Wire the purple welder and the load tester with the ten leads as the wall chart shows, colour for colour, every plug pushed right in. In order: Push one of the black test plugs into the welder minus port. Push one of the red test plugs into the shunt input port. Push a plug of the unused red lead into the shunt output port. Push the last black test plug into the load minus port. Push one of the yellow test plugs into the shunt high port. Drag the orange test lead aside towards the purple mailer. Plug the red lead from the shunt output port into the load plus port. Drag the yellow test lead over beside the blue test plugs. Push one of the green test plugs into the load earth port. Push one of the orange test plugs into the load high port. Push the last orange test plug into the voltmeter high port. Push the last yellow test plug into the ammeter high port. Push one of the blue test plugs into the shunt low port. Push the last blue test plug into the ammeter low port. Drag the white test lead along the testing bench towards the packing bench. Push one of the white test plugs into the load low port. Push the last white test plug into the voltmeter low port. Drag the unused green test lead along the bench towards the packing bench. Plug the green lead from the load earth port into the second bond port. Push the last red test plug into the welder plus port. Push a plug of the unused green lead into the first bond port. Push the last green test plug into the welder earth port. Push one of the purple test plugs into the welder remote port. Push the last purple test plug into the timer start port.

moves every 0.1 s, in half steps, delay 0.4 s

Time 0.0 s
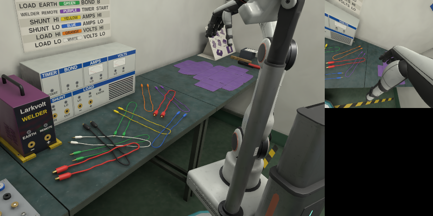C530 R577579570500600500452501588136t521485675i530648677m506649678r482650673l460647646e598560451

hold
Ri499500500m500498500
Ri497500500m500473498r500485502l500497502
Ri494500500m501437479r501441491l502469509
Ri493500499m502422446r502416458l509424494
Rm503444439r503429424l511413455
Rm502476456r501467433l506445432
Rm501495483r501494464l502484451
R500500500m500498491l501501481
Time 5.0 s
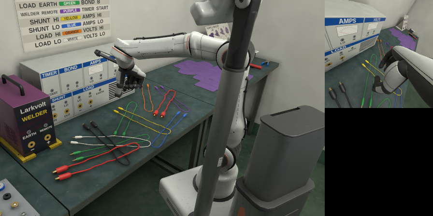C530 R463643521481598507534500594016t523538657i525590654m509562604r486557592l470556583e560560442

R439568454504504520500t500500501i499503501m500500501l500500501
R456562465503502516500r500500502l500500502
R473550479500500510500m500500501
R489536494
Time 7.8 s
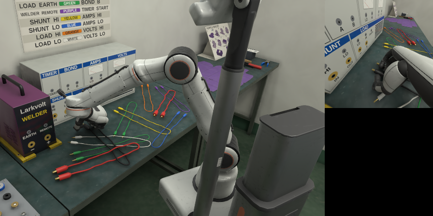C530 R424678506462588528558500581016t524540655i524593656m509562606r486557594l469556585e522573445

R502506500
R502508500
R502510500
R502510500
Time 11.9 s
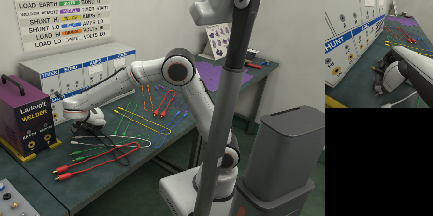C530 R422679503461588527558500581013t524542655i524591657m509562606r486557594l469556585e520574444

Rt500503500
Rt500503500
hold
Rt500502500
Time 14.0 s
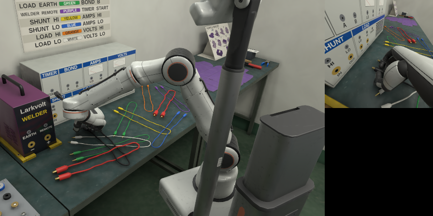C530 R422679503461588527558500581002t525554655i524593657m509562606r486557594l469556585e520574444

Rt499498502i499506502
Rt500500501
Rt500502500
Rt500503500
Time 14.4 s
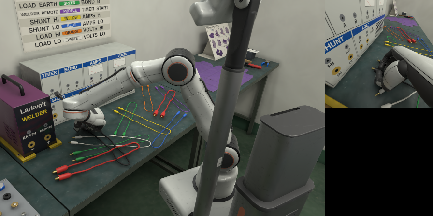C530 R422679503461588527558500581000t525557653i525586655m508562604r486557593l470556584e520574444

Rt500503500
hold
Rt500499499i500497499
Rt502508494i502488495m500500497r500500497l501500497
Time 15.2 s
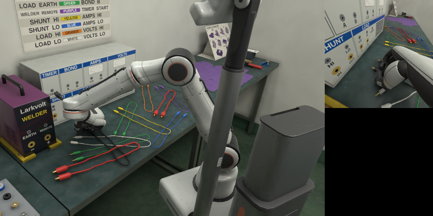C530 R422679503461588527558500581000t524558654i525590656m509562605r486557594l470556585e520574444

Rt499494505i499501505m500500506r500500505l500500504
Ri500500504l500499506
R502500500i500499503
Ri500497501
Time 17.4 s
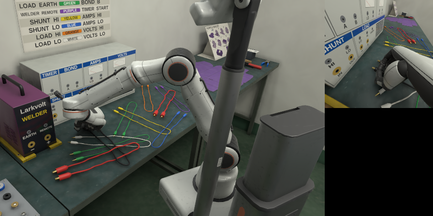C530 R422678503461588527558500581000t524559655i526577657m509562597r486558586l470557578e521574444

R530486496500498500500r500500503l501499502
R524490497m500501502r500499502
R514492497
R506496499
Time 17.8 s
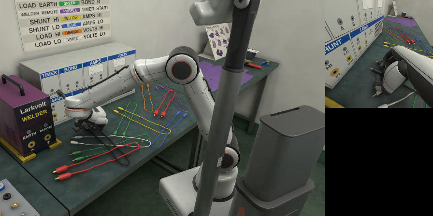C530 R425676502461588527558500582016t524540656i524594656m509560603r486558590l469557582e524572444

hold
hold
hold
R489506506500498500500
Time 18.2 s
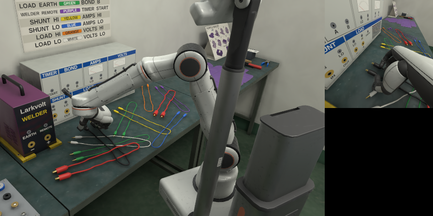C530 R430674501460588527557501582017t524539655i524595656m509562605r486557593l470556585e529569443

R476512511
R470516513500498500500
R474516512500496500500
R485520507
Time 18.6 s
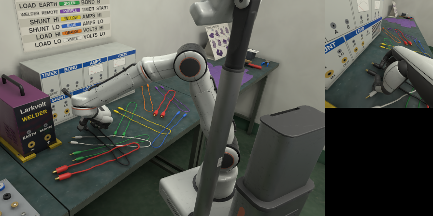C530 R430674501461588527557500582017t524539655i524595656m509562605r486557593l470556585e529569443

R496520501
R496514489
R490510480
R485512477i500499501
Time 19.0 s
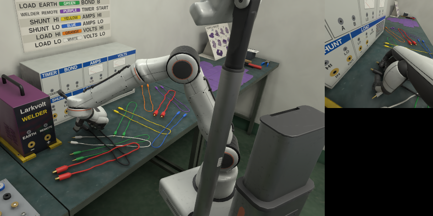C530 R424678504461588526555500583017t524539655i524595656m509562605r486557593l470556585e523572444

R488512480
R496510491
R504504501i499499500
hold
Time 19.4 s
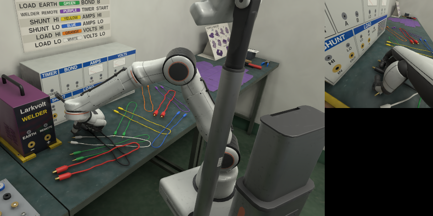C530 R421680502461588526554499584017t524540655i525594656m509562605r486557593l470556585e520574444

hold
hold
hold
hold
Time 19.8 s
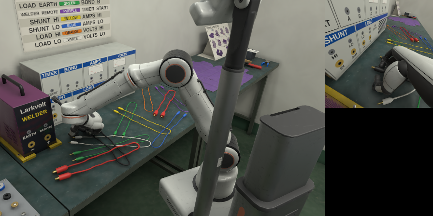C530 R420683500460588526555500584017t524540655i524594657m509562605r486557593l470556585e519575444

R505502503502502500500
R506504507t500503500i500496500
Rt500505500i501494500
hold
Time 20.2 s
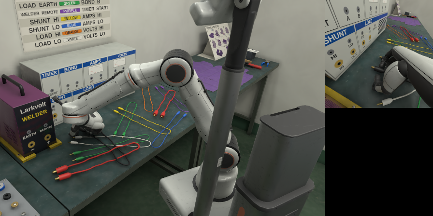C530 R420683500460588526555500584017t524540655i524594657m509562605r486557593l470556585e519575444

Ri501495500
Rt500502500i501495500
R504500499i501495500
Rt499503500i500495500
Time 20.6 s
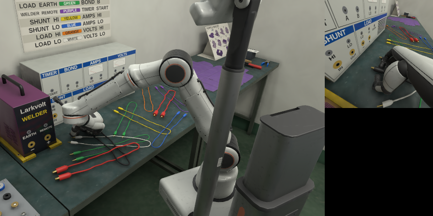C530 R421683501461588527555499583013t524542655i525590657m509562605r486557593l470556585e518575444

Rt499504500i499499500
Rt500504498i500496498
Rt501513494i502487493m500500496r500501497l500500497
Rt502521489i504478487r500500496l501500496
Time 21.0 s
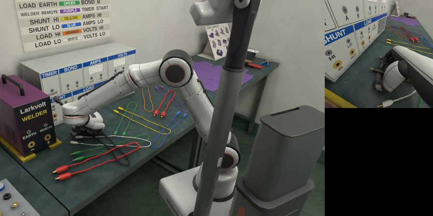C530 R421683501461588527555499583007t525545655i526585657m509562605r486557593l470556585e518575444

R502498500500500502500t502522489i504478487m500500495r500500496
Rt502519492i503481490m500500495r500500496l501501496
R502498500t502514494i497486493r500500496
Rt503515494m500500496r500501496l501501497
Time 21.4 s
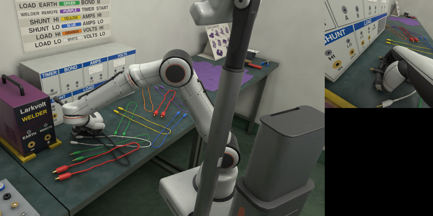C530 R421683501461588527555499583004t525547654i525583656m509562604r486557593l470556584e518575444

Rt504518492i493485492m500500496r500501496l500501497
Rt505520490i502481489m500500496r499501496l500501497
Rt505523489i505479488m500500496r499501496l500501497
Rt505525487i503477485m500500496r499501497l500501497
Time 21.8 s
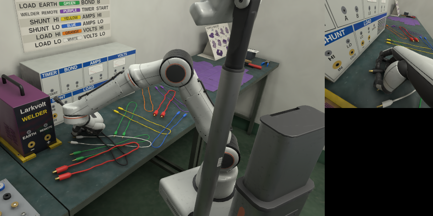C530 R421683501460588527555500583002t523548654i536580656m509562598r486557587l470557579e519575444

Rt505523488i500478486m500501496r500501497l500501497
R502478498t504520490i504481489r500502498
R502454491498502502500t503516493i503485492m500501497r500502497l500501498
R505442464495510507500t502512495i502489495m500502497l500501498
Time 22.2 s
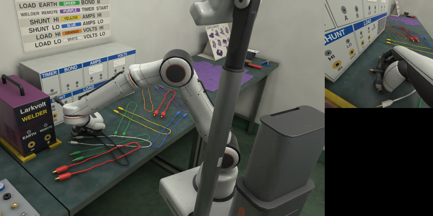C530 R421683501460588527555500583002t524548654i531581657m509562593r486558583l470558575e519575444

R508448435490518512500t502511495i502490495m500501499r499502499l500501499
R509456408487524515500t502514494i502487493
R509462390485526514500t502517493i503484492l501500501
R496466384489520504500t503519491i504482490m500500501
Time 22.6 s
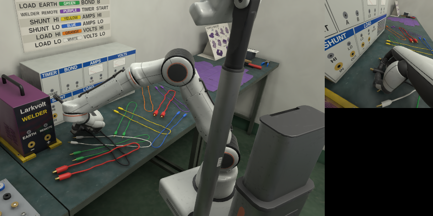C530 R421679500460588527556501583003t525547654i526581656m509563589r486560579l469559572e521574443

R476468389490510494500t503521489i504480488
R460474388492502491500t504524488i504478486
R451482388493494497500t504525488i501477485
R452494392493492504500t504524488
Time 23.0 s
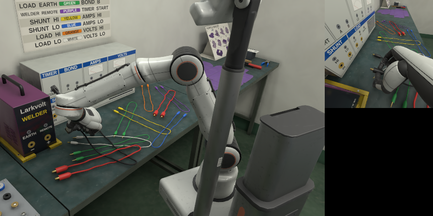C530 R422669482455585526568513572004t525547654i526582657m509564588r485562579l468560571e526571438

R458502399492492510500i505477486
R463518422492494512500
R469534449494494510500
R475540477495496507500
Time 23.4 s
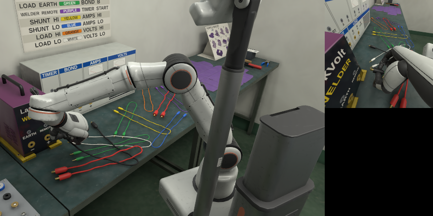C530 R414664458459588524571514569004t525548654i526581656m509564588r485562579l469560572e518575431

R483532496
R491518504
R498506502i505478487
R502500502t504521490i504480488
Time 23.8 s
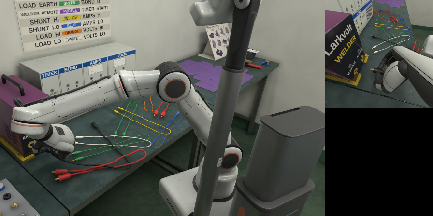C530 R406667440453586518567521571004t525548654i526581656m509564588r485562579l469560572e513580425

Rt503517492i503484491m500500499r500501499l500500499
R500498502498500500500t502513495i502488494m500501498r500501498
Rt502511496i501489495m500500499r500500499
Rl501500501
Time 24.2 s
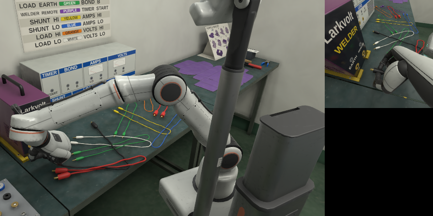C530 R403672440451586517566523571004t525548654i526581656m509564588r485562579l469560572e511582424

R502498500
hold
Ri502489494m500500501r500500501
hold
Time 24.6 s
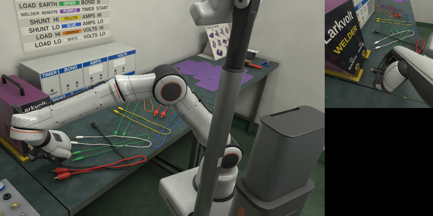C530 R403672440451586516566524571004t525547654i526582657m509565587r485562578l468560571e511581425

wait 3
R486498513
R473496524
R467498530m500500501l501499500
R471498527
R478498519
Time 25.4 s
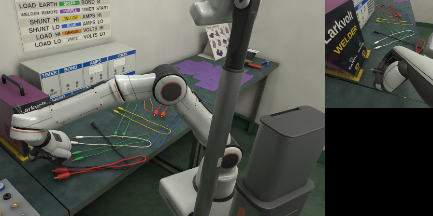C530 R403672440451586516566524571004t525547654i526582657m509564588r486562579l468560572e512581425

R486498513
hold
R500498502
hold
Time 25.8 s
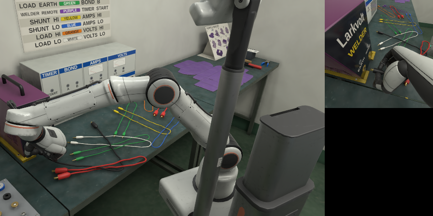C530 R396672445452586516566524571004t525547654i526582657m509564589r486562579l469559572e507586426

hold
R500498500
R497498503
R495498505
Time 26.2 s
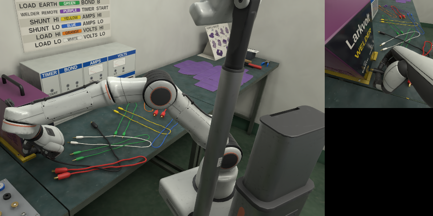C530 R394672447451586516566524571004t525547654i526582657m509564589r486562579l469559572e505587427

R493496506
R493498506
R493498508
R493498508
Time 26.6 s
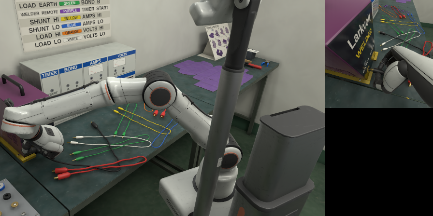C530 R393672447451586516566524571004t525547654i526582657m509564589r486562579l469559572e505587427

R497498505
hold
R500498502t503512495i503487493
Rt503515494i503485492
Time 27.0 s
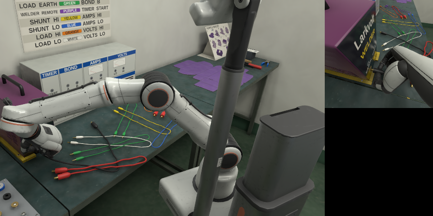C530 R392672449451586516566524571004t525547654i526582657m509564589r486562579l469559572e504588427

Rt503517492i503483490
R498498502t504521490i504479487
R497498505i504480488
R495498505
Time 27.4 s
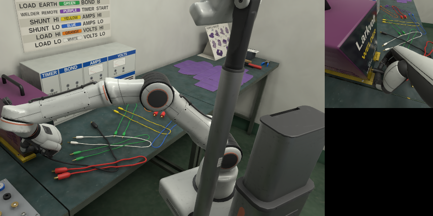C530 R391672449451586516566524571004t525547654i526582657m509564589r486562579l469559572e503589427

R493496508t504523489i504478486
R491496508500502500500t504524489i503476485
R490496508500506500500t504523488
R490498508500510498500
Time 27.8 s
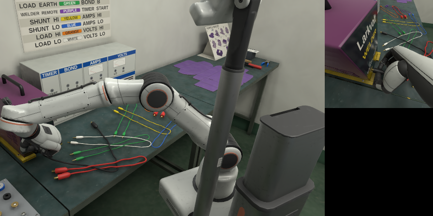C530 R391672449451586516566524571004t525548654i527582657m509564589r486562579l469559572e503589427

R490498510498512498500
R488498513498510498500
R486498513500510498500
R486500513500510498500
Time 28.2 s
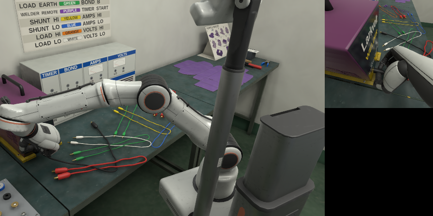C530 R390672450452586518569524569003t524548654i526582656m509564589r486562579l469559572e501591428

R486498513498510498500t505523489i505476486
R487500515498508498500
R489500515500504498500
hold
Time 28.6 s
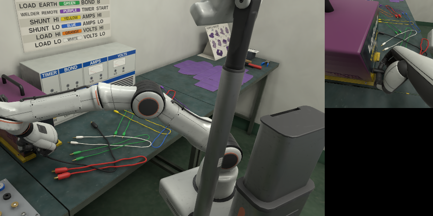C530 R389672451455587521574524562003t522549653i526582656m509564589r486562579l469559572e497596428

R488500513
hold
hold
R492500510502490502500t504512495i502487494
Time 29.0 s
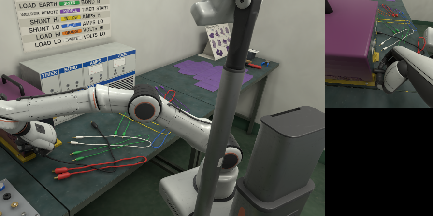C530 R388672451457588522578524558003t519549653i526583656m509564589r486562579l469559572e494600428

R498500509505480503500t501500500i500499500
R499500506503478503500t500499500i500500501
R502500502502482502500t500498500i500501500
R506502499502488500500t500498500i500501499
R506500499500494500500t500498500i500502499
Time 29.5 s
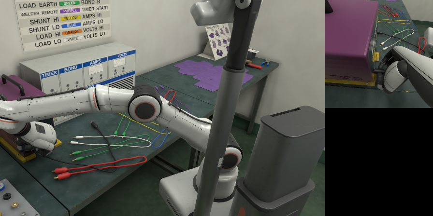C530 R388672451456587521576524560003t519549653i525583656m509564589r486562579l469559572e495599428

R504500499t502494501i499506500m500498506r500497504l501498505
R506494499500498500500t504494501i499507500m500497510r500498504l500498504
R517478494t504497501i499504500m500497511r500497509l501497508
R530458489500498500500t503501501m500500509r500499506l501499505
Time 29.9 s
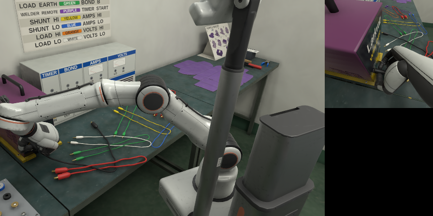C530 R388672451451586517567524571007t519547653i525585657m509564589r486562579l469559572e501592428

R550452475502490500500i500499500m500501506r500499504
R562460466506480499500t501499500i500502500m500500503r500500503l501500502
R560470467509464496500m500500502r500500503l500500502
R550482477513450495500t500497500r500500503l500500502
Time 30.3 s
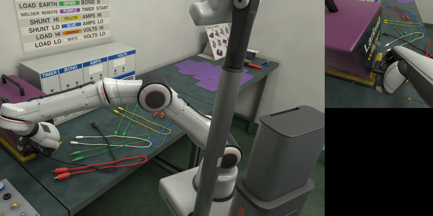C530 R390670450451586516565524572014t523541654i524592656m509561598r486559584l469557577e503589428

R548492484513444495500r500500503l500500503
R552500485511444494500m500500501
R559506487509446494500r500499502l501500502
R565510486509444496500
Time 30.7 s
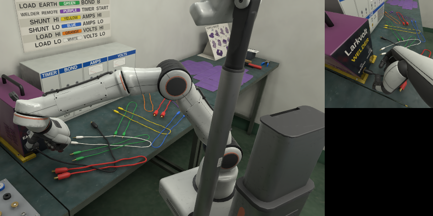C530 R401662444449585511553520582014t524541655i524593656m509561604r486558590l470556581e517577427

R568508483510444498500
R567506477510446500500
R560508475511448502500
R553514472509452502500
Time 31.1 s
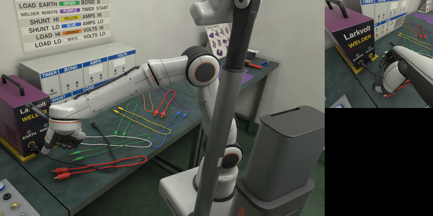C530 R412662440450587498514511598017t524539655i524594657m509562605r486558593l469556584e536566430

R540530475504464501500
R524542480502476500500
R508540490502488500500
R503530495
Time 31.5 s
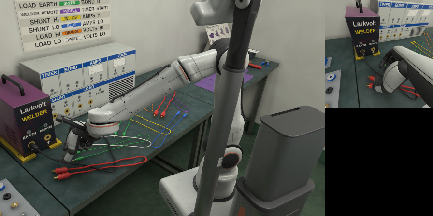C530 R426665434454588485472502596017t524539655i524594657m509562605r486557594l470556585e557561435

R500514500
hold
hold
hold
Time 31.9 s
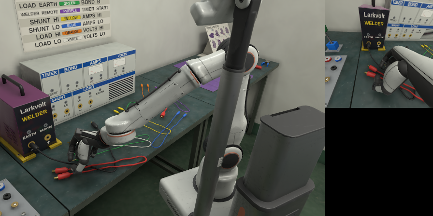C530 R431672430458588479454499589017t524539655i524594657m509562605r486557594l470556585e561560436

hold
R502500500
hold
hold
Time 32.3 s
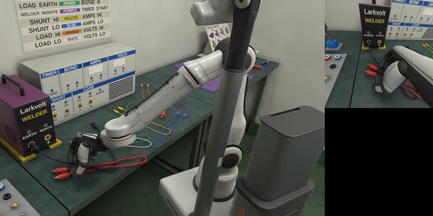C530 R431674430458588479454499589017t524539655i524594657m509562605r486557594l470556585e559560436

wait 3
R500498502
hold
R500498502
hold
hold
R505506495498500500500
R510512490
R512516487
